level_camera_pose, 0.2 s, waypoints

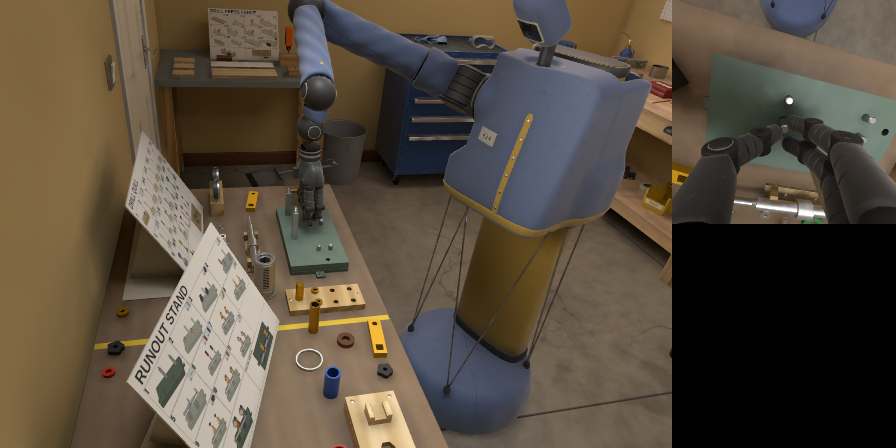R -18 771 1265, 3 100 -4, 39 -5 -92, 2, tips 0 -14 176, 15 13 178, -15 8 177. Base. Camera 845, 4 53 84, 100 -8 0
R496693566503600496539495408002t500500500i500500500m500500500 B500500500

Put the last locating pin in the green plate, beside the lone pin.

R496696566503600496539495408000t500503498i500494498
